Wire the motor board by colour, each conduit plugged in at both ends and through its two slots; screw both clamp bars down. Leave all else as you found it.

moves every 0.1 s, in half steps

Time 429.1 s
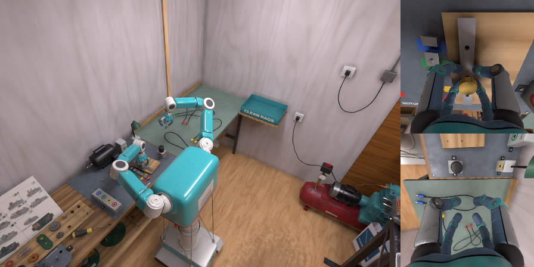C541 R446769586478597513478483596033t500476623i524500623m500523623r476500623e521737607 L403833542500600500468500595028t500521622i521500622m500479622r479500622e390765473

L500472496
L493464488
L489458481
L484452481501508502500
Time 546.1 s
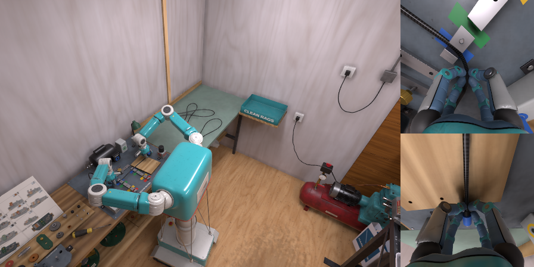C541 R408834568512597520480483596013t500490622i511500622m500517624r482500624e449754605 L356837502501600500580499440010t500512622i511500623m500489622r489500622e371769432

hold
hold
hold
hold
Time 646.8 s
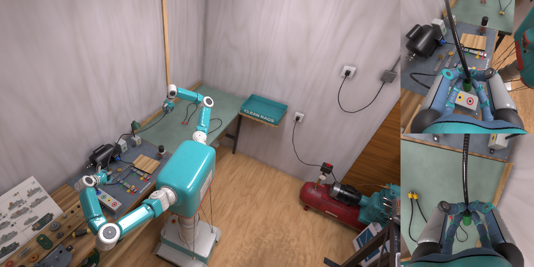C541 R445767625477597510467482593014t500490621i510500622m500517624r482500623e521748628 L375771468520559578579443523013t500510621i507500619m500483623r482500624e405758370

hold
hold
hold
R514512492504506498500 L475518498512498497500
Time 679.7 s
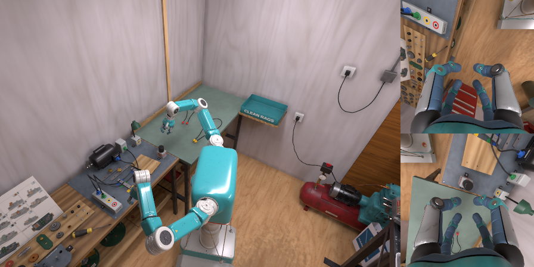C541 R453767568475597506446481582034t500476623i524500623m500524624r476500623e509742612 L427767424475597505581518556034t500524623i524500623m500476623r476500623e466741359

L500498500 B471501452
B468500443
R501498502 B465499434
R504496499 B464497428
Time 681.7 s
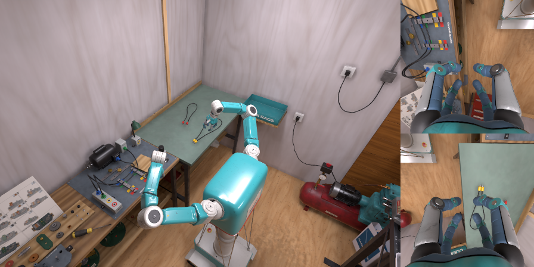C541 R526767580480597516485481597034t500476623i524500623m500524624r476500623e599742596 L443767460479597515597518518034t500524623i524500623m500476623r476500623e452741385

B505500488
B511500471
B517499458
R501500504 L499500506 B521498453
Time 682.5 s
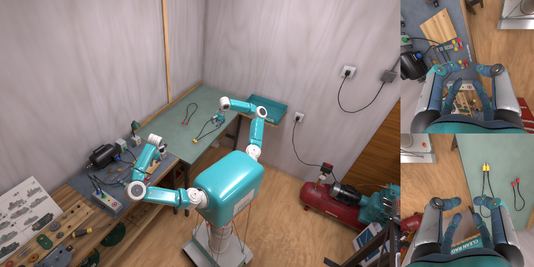C541 R542767593484597520507481598034t500476623i524500623m500524624r476500623e617742592 L435768495483597518598518496034t500524623i524500623m500476623r476500623e428741418

B512493504
B525493508
B539494518
B549496530
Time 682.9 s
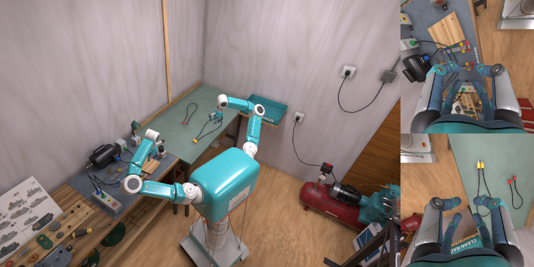C541 R539767600484597520509481598034t500476623i524500623m500524624r476500623e613742599 L430767504483597519598518495034t500524623i524500623m500476623r476500623e420741429

R493500502 L494502500 B552497536
B550499536
B542500530
B530501522
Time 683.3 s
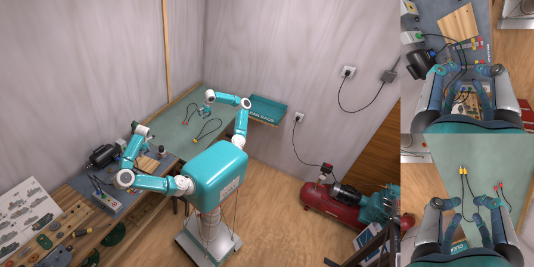C541 R516767617483597519502481598034t500476623i524500623m500524624r476500623e593742618 L413768514482597518598518501034t500524623i524500623m500476623r476500623e410741437

hold
hold
hold
hold
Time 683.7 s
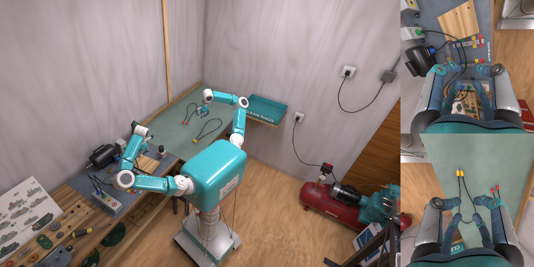C541 R513767617482597519500481598034t500476623i524500623m500524624r476500623e587742622 L413767512482597518598518503034t500524623i524500623m500476623r476500623e410741436

hold
R501498499 L500498500
hold
hold
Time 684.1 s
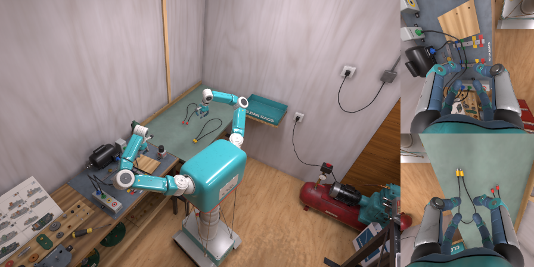C541 R513767618483597519500481598034t500476623i524500623m500524624r476500623e587742622 L412767512482597518598518503034t500524623i524500623m500476623r476500623e409741437

hold
B500500500
hold
hold
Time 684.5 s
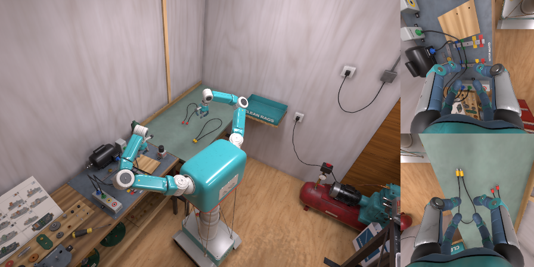C541 R513767618483597519500481598034t500476623i524500623m500524624r476500623e587742622 L412767513482597518598518503034t500524623i524500623m500476623r476500623e409741437

hold
hold
R497512500503470494500
R492524500506440489500
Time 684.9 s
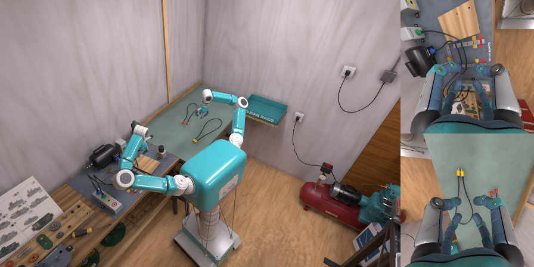C541 R512769618483597518484480597034t500476623i524500623m500524624r476500623e587743623 L412767512482597518598518503034t500524623i524500623m500476623r476500623e409741437

R490530501506430486500
R489530500506430486500
R489530500506430489500
R490530501506430489500
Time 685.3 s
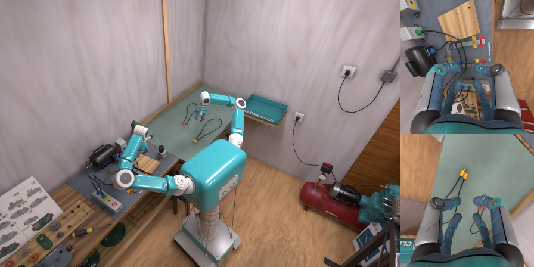C541 R510775618484598513441480578034t500476623i524500623m500524624r476500623e585747625 L412768513482597518598518503034t500524623i524500623m500476623r476500623e409741437

R490530501506428489500e493514507
R490528501507428490500
R490528498506430492500
R490530498503430492500
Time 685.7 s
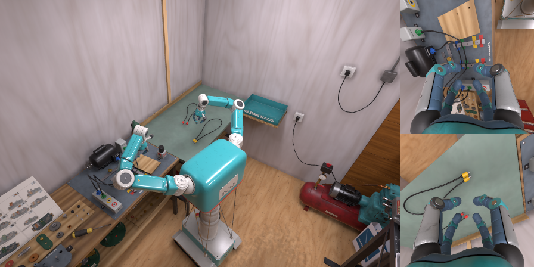C541 R507783618486599508406484529034t500476623i524500623m500524624r476500623e582751627 L412767513482597518598518503034t500524623i524500623m500476623r476500623e409741436

R490530501504428493500
R490530501504428493500
R490530501504428493500
R490528501503428494500
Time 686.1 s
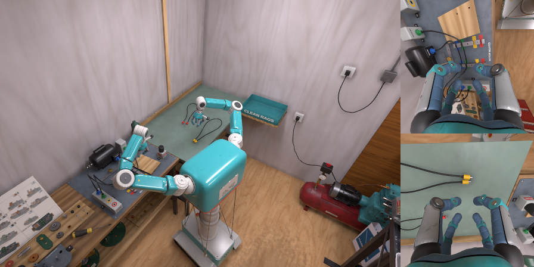C541 R505790619488599504402489482034t500476623i524500623m500524624r476500623e580756628 L412768513482597518598518503034t500524623i524500623m500476623r476500623e409741436

R489528500503428497500e490516504
R489530500503428497500
R490530501503428497500
R490530501503428497500
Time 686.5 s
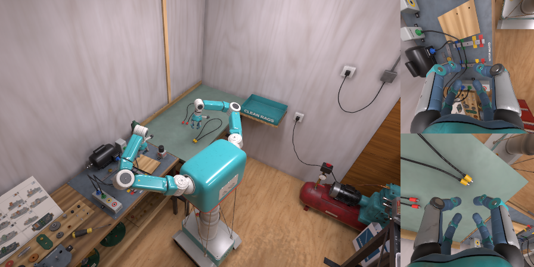C541 R502798619490600499431493428034t500476623i524500623m500524624r476500623e577761629 L412767513482597518598518503034t500524623i524500623m500476623r476500623e409741437

R492528500501428499500
R492528500503428500500
R490530501501428501500
R490526501501434501500e489518503
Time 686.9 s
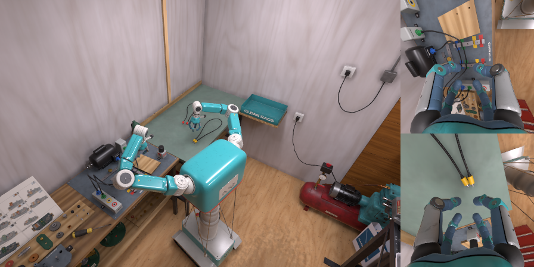C541 R500805619492600495478493403034t500476623i524500623m500524624r476500623e574766630 L412767513482597518598518503034t500524623i524500623m500476623r476500623e409741437

R493516499500458500500e493508501
hold
R501498499
hold
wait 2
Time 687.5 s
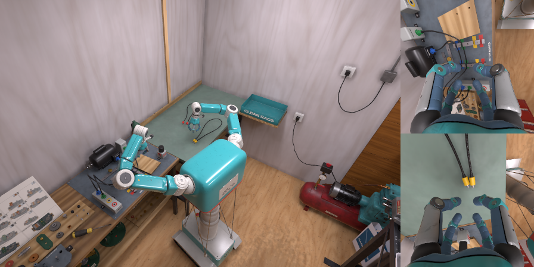C541 R499807619493600494490493401034t500476623i524500623m500524624r476500623e573767631 L412768513482597518598518503034t500524623i524500623m500476623r476500623e409741436

R497512500501474501500
R494530500500450503500
R494542500499456501500
R496546499500472500500
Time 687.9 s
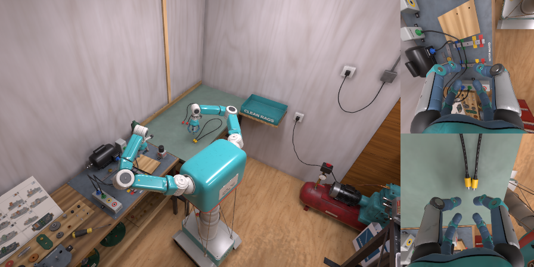C541 R498813619494599491516492402034t500476623i524500623m500524624r476500623e572771631 L412768513482597518598518503034t500524623i524500623m500476623r476500623e409741436

R499550499500484500500
R501550499
R501534499
R501512499
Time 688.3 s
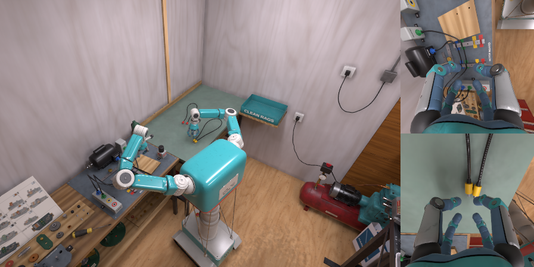C541 R498822619495599491523492403034t500476623i524500623m500524624r476500623e572776631 L412768513482597518598518503034t500524623i524500623m500476623r476500623e409741436

hold
hold
R500496500
hold
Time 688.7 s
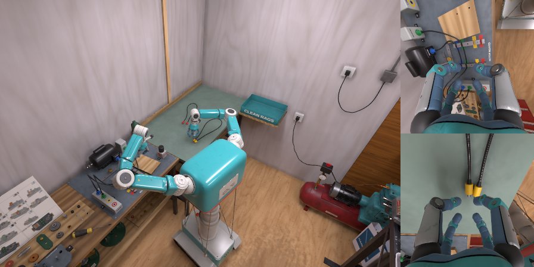C541 R498823619495599491523492403034t500476623i524500623m500524624r476500623e572776631 L412767513482597518598518503034t500524623i524500623m500476623r476500623e409741436

R503500500t500504500i495500500m500495500r505500500
R510512510t500505500m500494500
R518526521501502501500t500505500i495500500r506500500
R521530524t500505500i494500500m500494500r506500500
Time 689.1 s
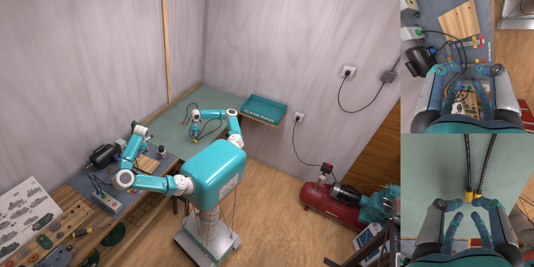C541 R500828622494599491522493403024t500481623i519500623m500519624r481500624e574778631 L412768513482597518598518503034t500524623i524500623m500476623r476500623e409741436

R522530523t500504499i494500498m500494498r506500498
R517528520501502499500t500511495i483500492m500483492r517500492
R514526514t500504498i494500497m500493497r506500497
R508522509t500508496i488500494m500487494r512500494e508502500
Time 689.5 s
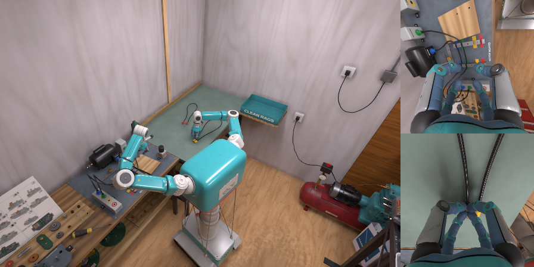C541 R503833626495600492521493403005t500489620i508500619m500508619r492500619e578780631 L412768513482597518598518503034t500524623i524500623m500476623r476500623e409741436

R504518504t500494503i507500504m500507504r493500504
R500510500t500492503i509500504m500509503r491500504
R501508499t500488503i514500504m500514503r486500504
Rt500490501i513500502m500514502r487500502
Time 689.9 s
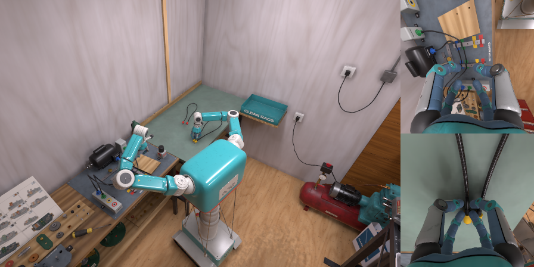C541 R504837627495600492521493403018t500482623i515500623m500514622r485500623e579781631 L412767513482597518598518503034t500524623i524500623m500476623r476500623e410741437

R501502499m500512502
Rt500496500r494500500
R500500497m500507501
R500504497m500506501
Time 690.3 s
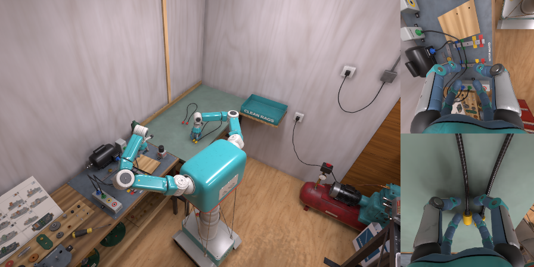C541 R504838627495600492521493403035t500475623i524500623m500524623r475500623e579781631 L412767513482597518598518503034t500524623i524500623m500476623r476500623e409741437

R501506499
R501504499
R501504499
hold
hold
